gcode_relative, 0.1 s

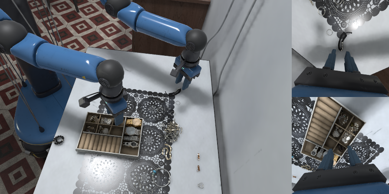R 590 75 66, 0 0 -100, -100 8 0, 46. L 618 388 44, 0 0 -100, -100 3 0, 30. Camera 944 -126 745, -42 41 -81, 63 77 6

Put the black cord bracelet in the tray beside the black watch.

T1 G91 G1 X-6.7 Y-19.8 Z-0.9 A0.0 B0.0 C-0.7 S45.5
T2 G91 G1 X0.0 Y0.2 Z-7.7 A0.2 B0.0 C0.4 S29.8
